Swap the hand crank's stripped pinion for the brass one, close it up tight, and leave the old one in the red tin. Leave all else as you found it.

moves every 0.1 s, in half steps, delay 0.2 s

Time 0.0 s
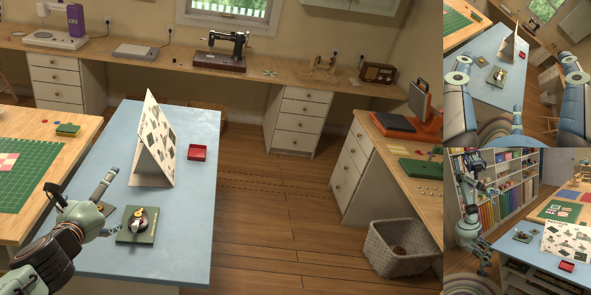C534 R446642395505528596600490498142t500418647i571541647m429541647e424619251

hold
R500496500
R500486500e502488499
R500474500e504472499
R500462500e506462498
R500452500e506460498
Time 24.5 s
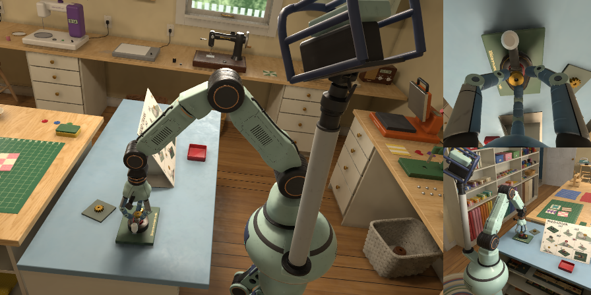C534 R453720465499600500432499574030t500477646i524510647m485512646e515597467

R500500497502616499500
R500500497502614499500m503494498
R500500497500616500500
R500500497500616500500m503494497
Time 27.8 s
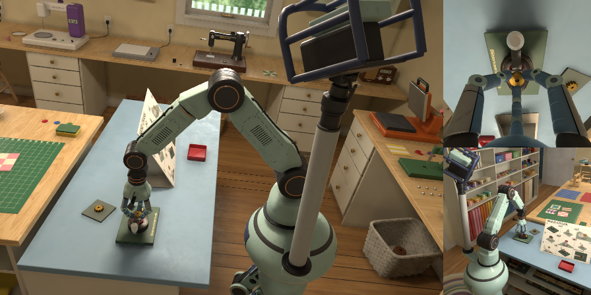C534 R453720464500600500406500533022t500481646i516509646m483509646e515597467

R497500500497388500500
R497500500500384500500
R497500500500384500500t500513494i485493493m515494493
R497500500498386501500
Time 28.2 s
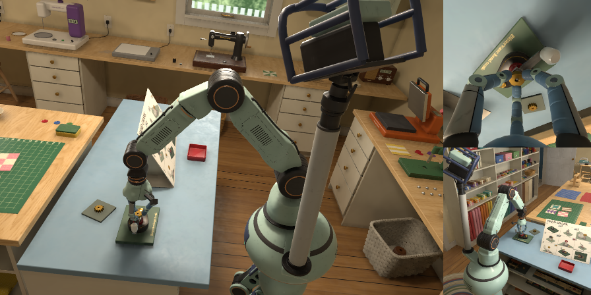C534 R453720464500600499413500451022t500481646i517508646m484509646e515597467

R497500500498384501500
R497500500500386500500
R496500498500386500500
R497500497498386501500
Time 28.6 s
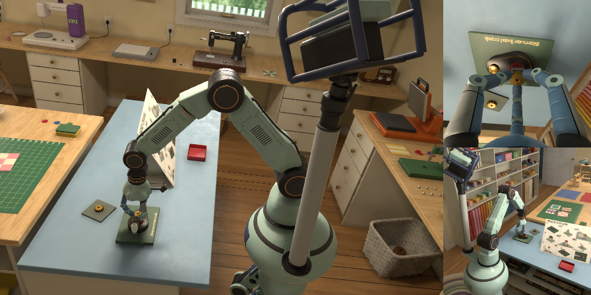C534 R453720465500600500481500402022t500482646i517509646m484510646e515597467

R499500498498386501500i483492491m513492493
R499500498500386500500
R499502498500388500500
R499502498498386501500
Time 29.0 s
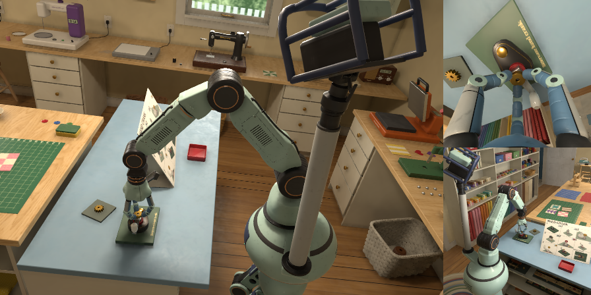C534 R453720464500600500561500421022t500482646i517510646m484510646e515597467

R499500498498408501500
R499500498500452500500
hold
hold
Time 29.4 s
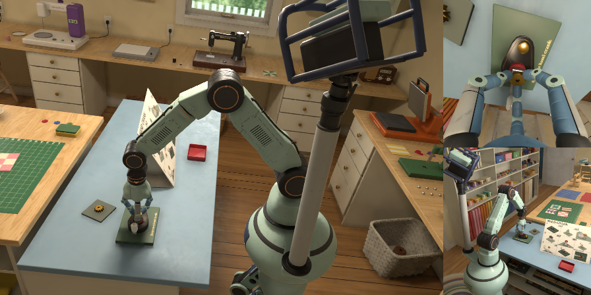C534 R453720464500600500598500481022t500482646i517510646m484510646e515597467

R497502500500504500500t500509496i487493494m511494495
R497502500500512500500t500503499i495497498m504498498
R497500500500530500500t500499500i501500500m499500500
R499500498500552500500t500497500i502501500m497501500
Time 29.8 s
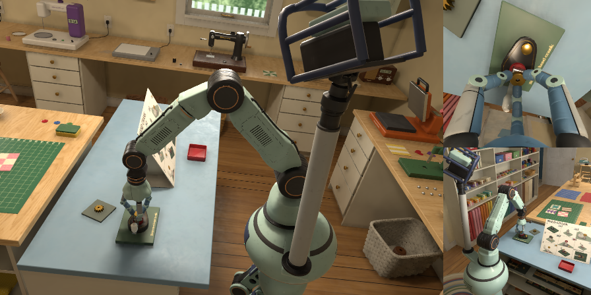C534 R453720464501600500598500482022t500482645i517510646m483510646e515598467

R500502500500580500500t500496500i502502500
R500502500500602500500
R500500500500612500500
R500500500502614499500
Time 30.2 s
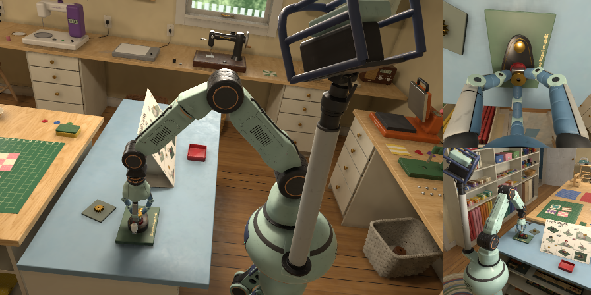C534 R452720464500600500579500439028t500479646i521511647m481511646e514598467

R500500500502616499500
R500500500500616500500
R500500500500616500500t500499500m499500500
R500500500500616500500t500498501i501500500
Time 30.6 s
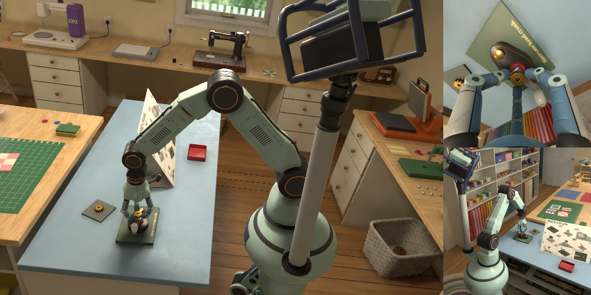C534 R452721464501600500517500401030t500478646i521512647m481512646e514598467

R500500500502614499500
R500500500502614499500
R500500500500614500500m499501501
R500500500500614500500
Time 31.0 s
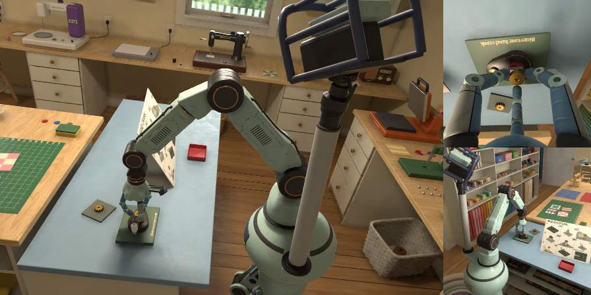C534 R452720464500600500428500431032t500476647i521512647m480512646e515597467

R500500500500616500500
R500500500502614499500
R500500500502616499500
R500500500501614502500
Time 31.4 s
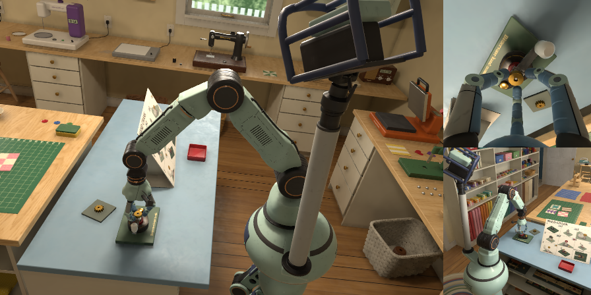C534 R452720464500600500400500509033t500476647i521512647m479513647e515597467

R500500500501614502500
R500500500500614500500
R500500500500614500500
R500500500500614500500
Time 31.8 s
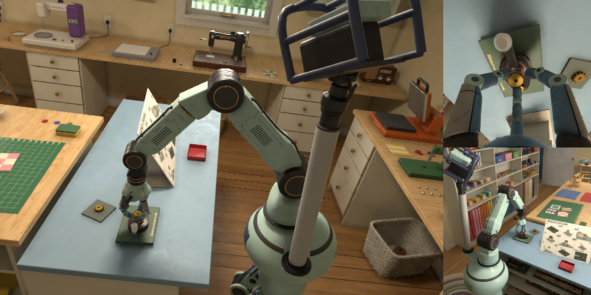C534 R452720464500600500442500581033t500476647i521512647m479513647e515597467

R500500500500614500500
R500500500502614499500
R500500500502616499500
R500500500501614502500
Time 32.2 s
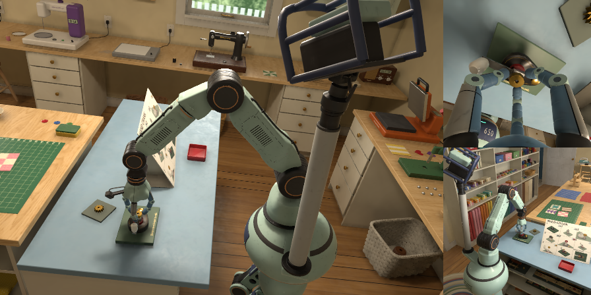C534 R452720464500600500524500597033t500476647i521512647m479513647e515598467

R500500500501616502500
R500500500500606500500
R500500500500568500500
hold
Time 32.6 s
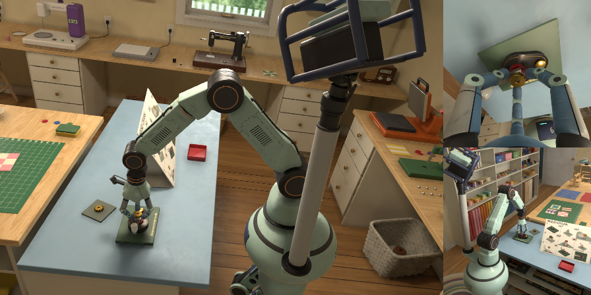C534 R452720464500600500589500546033t500476647i521512647m479513647e515597467

hold
hold
R502500499t500505500i495497500m505497500
R503500500
R503500500500496500500t500505500i495497500m505497500
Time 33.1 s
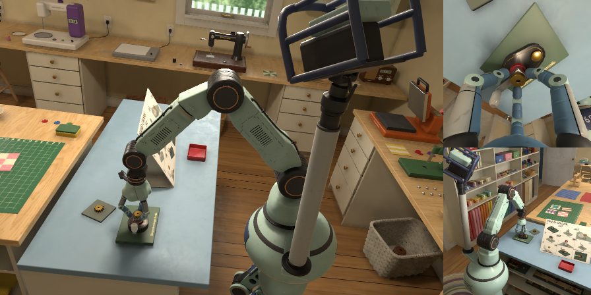C534 R452720464500600500596500528033t500476647i521512647m479513647e515597467

R500500500500494500500t500505500i499500500m501499500
R500500500500492500500t500501500i497499499m503498499
R500502500500486500500t500506497i491495495m510495495
R500502500500468500500t500510495i484491492m516492492
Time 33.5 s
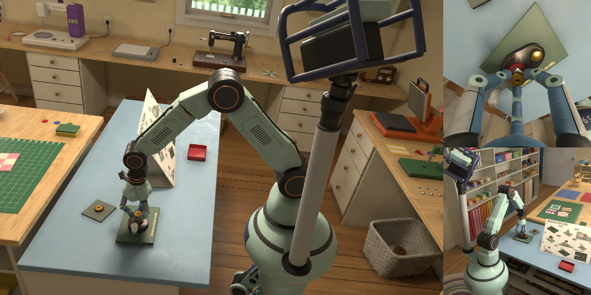C534 R453720464500600500595500531025t500481647i518511648m482510648e515597467

R500500500500448500500t500513493i482489490m519490490
R500500500500422500500
R500500500500398500500t500512494m518491490
R500498500500390500500
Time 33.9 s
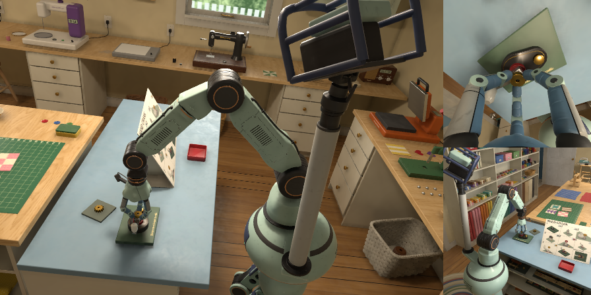C534 R453721464500600500582500558022t500482646i516510646m483509647e515597467

R500498500500386500500i484489491
R500500500500386500500
R498500501499386498500
R498500501499386498500
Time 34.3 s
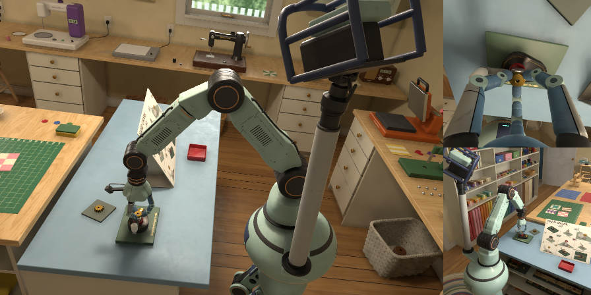C534 R453721464500600501513499599022t500482646i516510646m483509647e515597467

R498500501498388501500
R498500501498386501500m519493490
R498500501500386500500
R497500500500386500500
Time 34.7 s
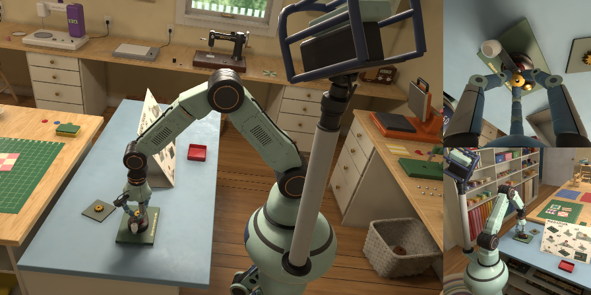C534 R453721464499600500434500575022t500482646i516509646m483508646e515597467

R497500500500386500500
R497500500500384500500
R497500500499386498500i484492491m517493491
R497500500499386498500
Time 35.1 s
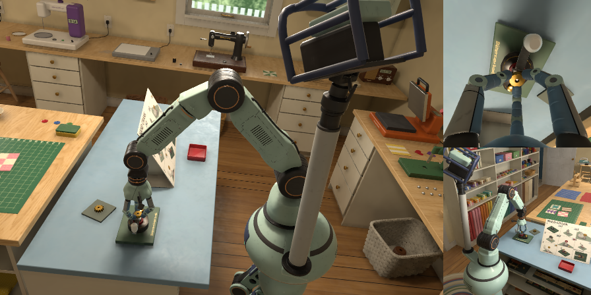C534 R453721464499600500400499500021t500481646i517508646m484509646e515597467

R499500498498386501500
R499500498498386501500
R499500498500386500500
R499500498500388500500
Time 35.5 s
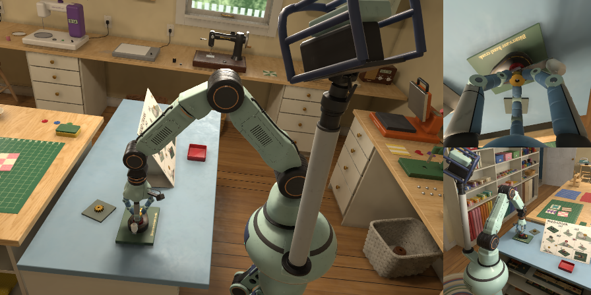C534 R453721464500600499435499424022t500481646i517508646m484509646e515597467

R499500498500384500500
R499500498500384500500
R499500498498388501500
R499500498497388500500
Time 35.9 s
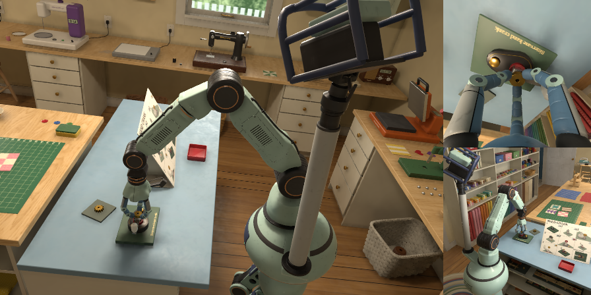C534 R453721464500600500515500401022t500482646i517509646m484509646e515597467

R499500498500386500500t500513494i483491491m516492492
R499500498500386500500
R500500500500392500500
R500500500500434500500
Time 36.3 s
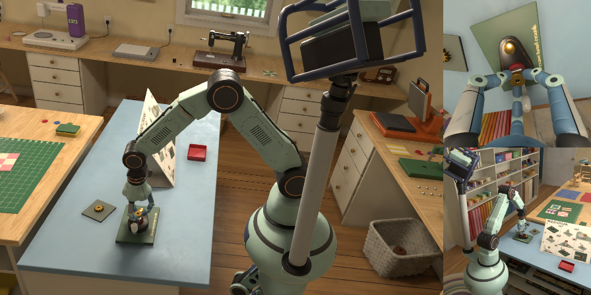C534 R453721464500600500583500445022t500482646i518509646m484510646e515597467

R500500500500476500500
hold
hold
R500500500500504500500t500510496i486493494m512493494
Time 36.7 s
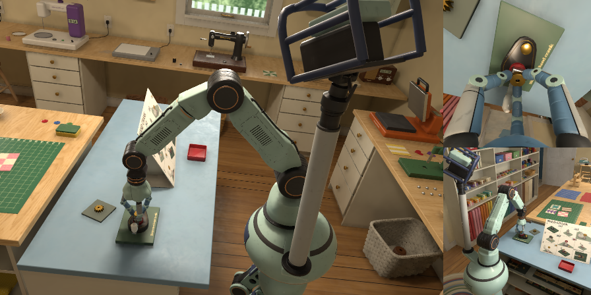C534 R453720464501600501598500483022t500482646i517509646m484510646e515597467

R500500500500510500500t500503498i495498498m504498498
R500500500500528500500t500499500i501501500m499500500
R502500499500550500500t500497500i503502500m497501500
R502500499500578500500t500496500i503502500m497502500
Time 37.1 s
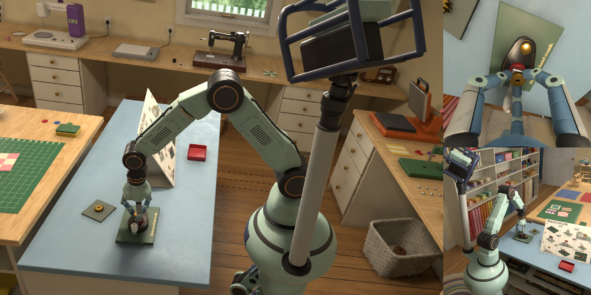C534 R453720464501600501597500476023t500481646i518509647m483510646e515597467

R500500500500602500500
R500500500500612500500m498501500
R500500500500616500500t500499500
R500500500500614500500i500501500m499500500
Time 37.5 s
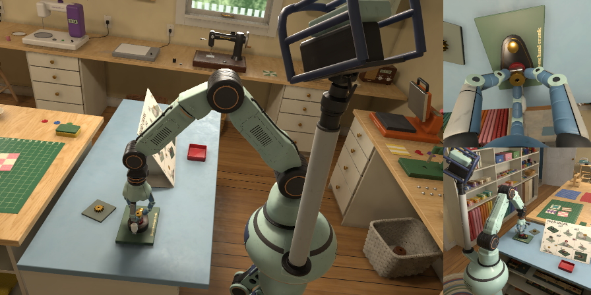C534 R453720464500600500564500423030t500477646i521511647m480512647e515597467

R500500500502616499500
R500500500502614499500t500499501
R500502500500614500500
R500500500500614500500t500499500
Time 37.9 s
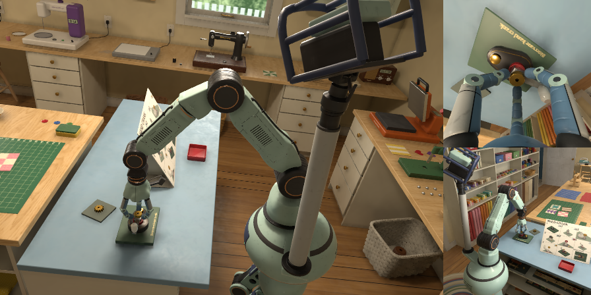C534 R453720464500600500484500401032t500477646i521512647m479512647e515597467

R500500500500614500500
R500500500502616499500
R500500500502616499500
R500500500500616500500
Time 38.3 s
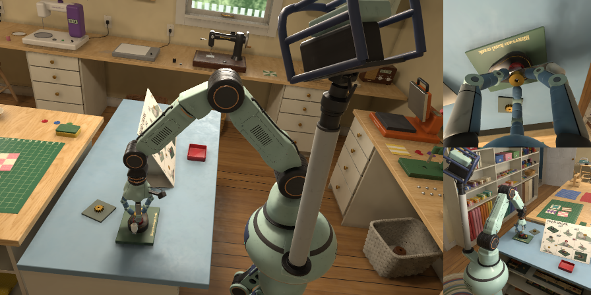C534 R453721464500600499415499447032t500475646i521512647m479512647e515597467

R500500500500614500500
R501500502500614500500
R500500500501614502500
R500500500501614502500
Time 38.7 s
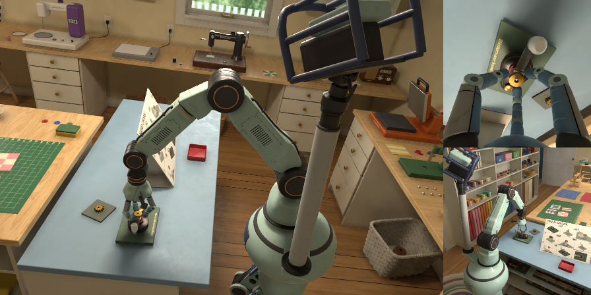C534 R453721464500600500405500530032t500475646i521512647m479512647e515597467

R500500500500616500500
R500500500500616500500
R500500500502614499500
R500500500502614499500
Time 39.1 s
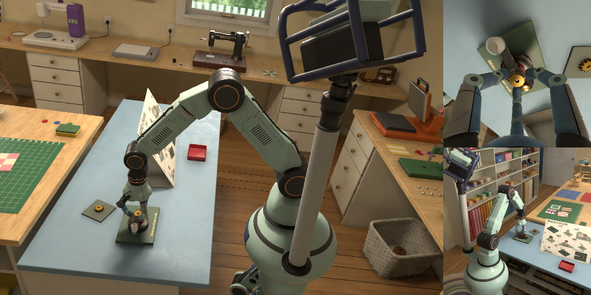C534 R453720464499600500461500592032t500475646i521512647m479512647e515597467

R500500500500616500500
R500500500500616500500
R500500500500616500500
R500500500501616502500
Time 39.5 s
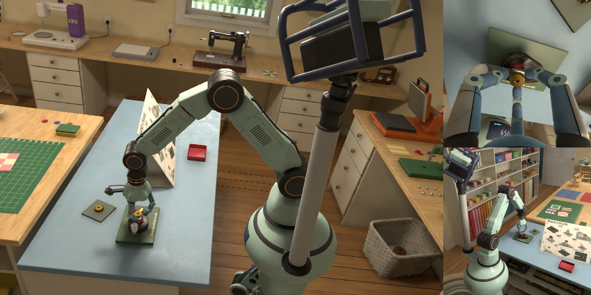C534 R453721464500600500543500590032t500475646i521512647m479512647e515597467

R500500500503606500500
R500500500502566499500
R500500500500522500500
R500500500500504500500
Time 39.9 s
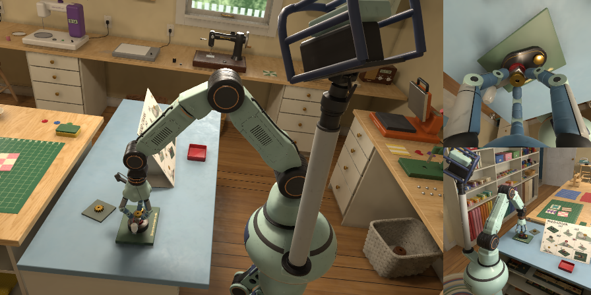C534 R453721464500600501595500532032t500475646i521512647m479512647e515597467

hold
hold
R500500500500498500500t500504500i495497500m504497500
R498498501
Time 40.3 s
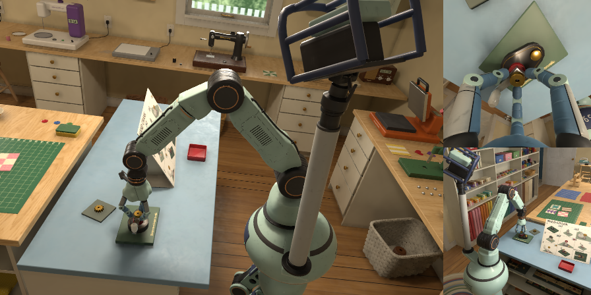C534 R453721464500600501596499528032t500475646i521512647m479512647e515597467

R498498501500496500500t500504500i495497500m504498500
R500500500500494500500t500504500i499500499
R500500500500492500500t500504500m501500499
R500500500500486500500t500501499i495497498m504498498
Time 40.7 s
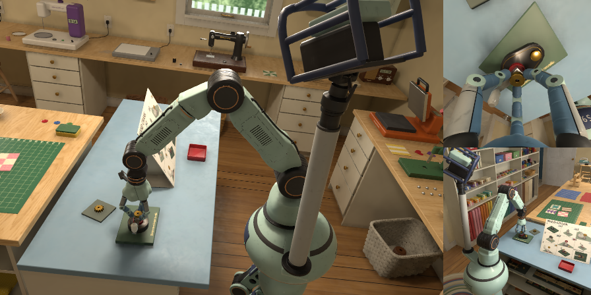C534 R453720464501600501596499529026t500479646i518510647m482510647e515597467

R500500500500468500500t500506497i489493495m510495495
R500500500498448501500t500510495i483490492m517491492
R500500500498422501500t500512495i483489491m518491491
R500498500500398500500
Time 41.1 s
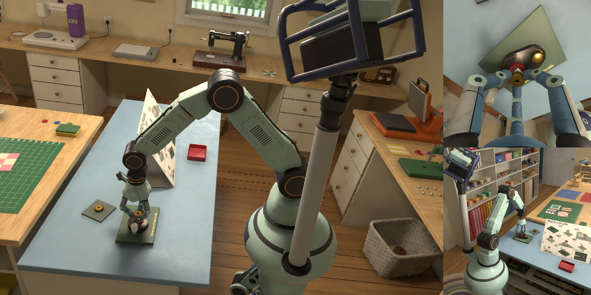C534 R453720464500600501588499547023t500481646i516510646m482509646e515597467

R499498498500388500500
R499498498500384500500
R500498500500386500500
R500500500499388498500
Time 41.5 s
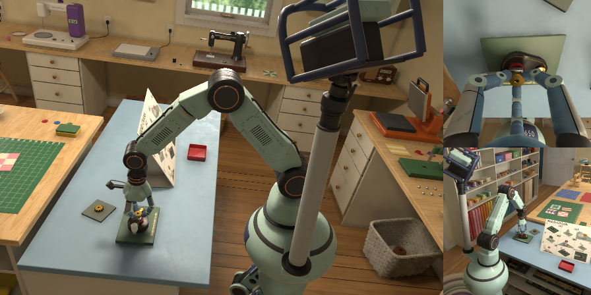C534 R453720464500600501533499595022t500481646i516509646m483509646e515597467

R500500500499386498500
R500498500498386501500
R500498500498386501500
R500498500500386500500
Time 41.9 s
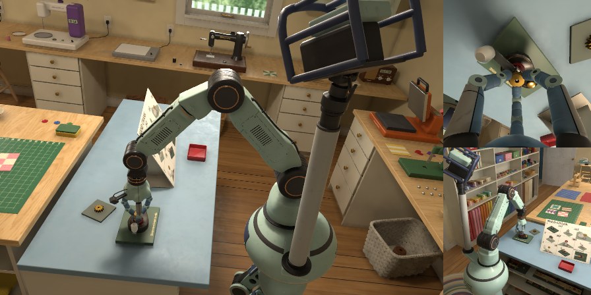C534 R453720464500600500450499587022t500481646i516509646m483509646e515597467

R500500500500386500500
R500500500499386498500
R498498501499386498500
R498498501500384500500
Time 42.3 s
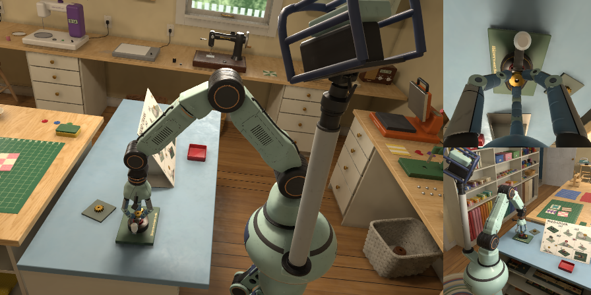C534 R453720464499600500402499520022t500481646i516509646m483509646e515597467

R500498500500386500500t500513494m517493492
R500498500500386500500
R498500501498388501500
R498498501498388501500
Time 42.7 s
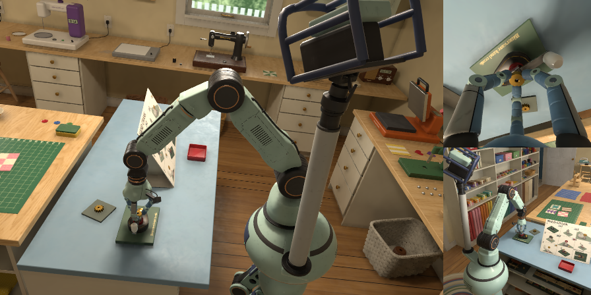C534 R453720464500600500421500439022t500481646i517508647m483509646e515597467

R500498500500386500500
R499500498500386500500
R499500498500384500500
R500498500500384500500i482492491m515491492
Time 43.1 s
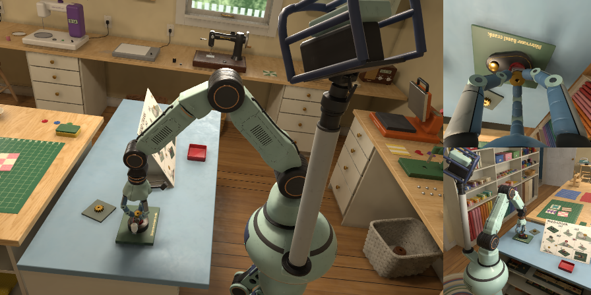C534 R453720464500600500493500400022t500481646i517508647m484510646e515597467

R500498500500386500500
R498498501498388501500
R497498500498388501500
R499496498500394500500
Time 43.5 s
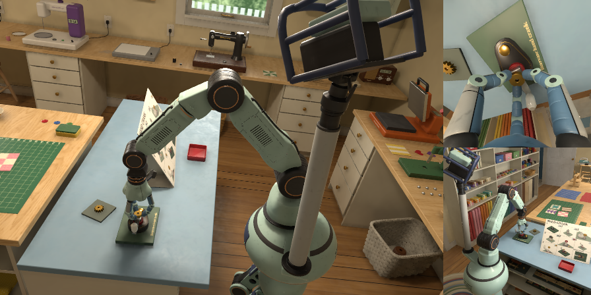C534 R453720464501600500571500430022t500481646i516509647m484509646e515597467

R499496498500432500500
R500496500500474500500
hold
hold
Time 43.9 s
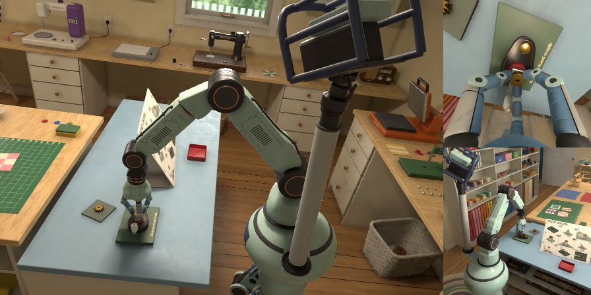C534 R453720464501600500599499483022t500482646i516510647m483509647e515597467

R500498500500504500500t500509496i487492494m513493494
R499498498500512500500t500503499i495497498m504498498
R499500498500530500500t500499500i501501500m499500500
R500500500500550500500t500497500i502502500m497501500
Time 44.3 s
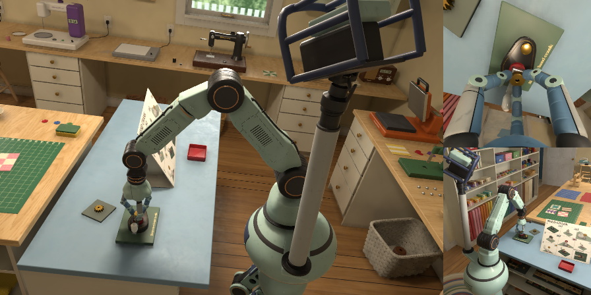C534 R453720464501600500598499482022t500481646i517510647m483510647e515597467

R500500500500574500500t500495500i503503500m496501500
R500500500501596502500
R500502500501604502500t500499500
R502500499500606500500t500499500i501501499
